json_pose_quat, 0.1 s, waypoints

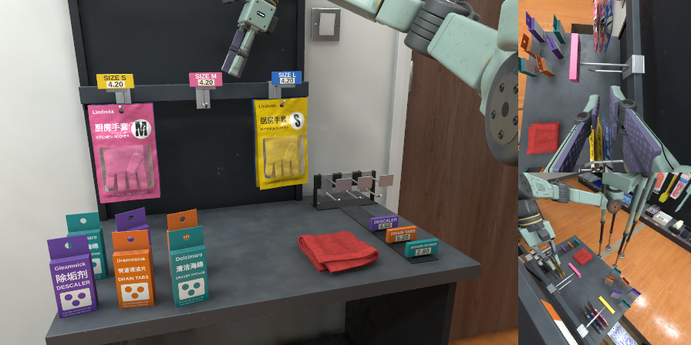R 828 98 1078, 17 40 -90, 98 -19 10, 14. Base. Camera 48 404 1056, 88 -41 -26, -43 -90 -2
{"arm": {"position": [0.828, 0.098, 1.078], "rotation": [0.100, -0.745, -0.629, -0.197], "gripper": 0.014}, "base": [0.000, 0.000, 0.000]}

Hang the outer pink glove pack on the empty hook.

{"arm": {"position": [0.831, 0.110, 1.078], "rotation": [0.103, -0.746, -0.628, -0.197]}, "base": [-0.001, 0.000, 0.000]}
